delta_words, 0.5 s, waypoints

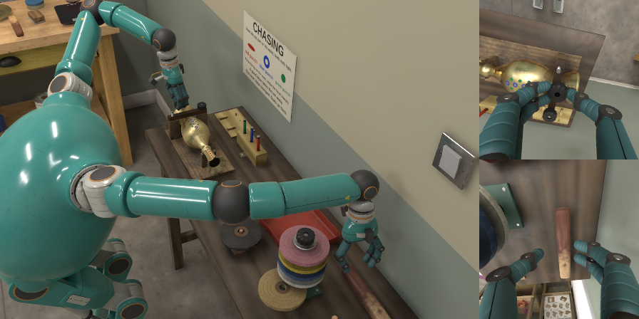R 304 993 777, 8 98 -17, 93 -1 36, 46, tips 0 -32 145, 12 31 146, -12 31 147. L -200 940 1414, 11 99 2, -54 5 84, 22, tips 0 19 145, 12 -20 146, -12 -20 146. Base. Camera 1092, 1 64 76, 100 -1 0

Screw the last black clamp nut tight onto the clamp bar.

R right 0 open 1t500500500i500500500m500500500 L left 14 down 2 near 10 tipaway 0 close 15t500479491i500517494m500519493
